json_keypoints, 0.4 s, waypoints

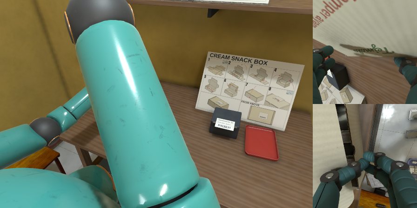R 396 11 107, 23 -1 -97, -97 2 -23, 0, tips 0 -2 143, 12 5 146, -12 5 147. L 557 -1 109, -13 -60 -79, 30 74 -61, 102, tips 0 59 146, 12 -60 147, -12 -60 146. Base. Camera -38 -223 676, 77 22 -59, 25 -97 -4
{"right": {"points": [367.9, 13.2, 223.7, 405.3, 11.3, 109.3, 385.9, 11.6, 104.7], "thumb": [0.0, -2.4, 142.8], "index": [11.5, 5.3, 146.3], "middle": [-11.5, 4.7, 146.6]}, "left": {"points": [573.2, 70.3, 204.2, 575.7, 43.5, 72.4, 538.8, -46.2, 146.3], "thumb": [0.0, 59.3, 145.8], "index": [11.5, -59.8, 146.6], "middle": [-11.5, -59.7, 146.3]}, "base": [0.0, 0.0, 0.000]}

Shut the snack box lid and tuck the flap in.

{"right": {"points": [378.6, 10.8, 212.8, 411.5, 10.8, 97.0, 391.8, 10.6, 93.1], "thumb": [0.0, -3.3, 143.8], "index": [11.5, 4.3, 145.2], "middle": [-11.5, 2.3, 145.3]}, "left": {"points": [566.1, 61.1, 204.9, 571.5, 42.5, 72.1, 536.2, -51.4, 138.2], "thumb": [0.0, 56.8, 145.9], "index": [11.5, -60.1, 146.5], "middle": [-11.5, -59.5, 146.4]}, "base": [0.1, -0.1, 0.000]}
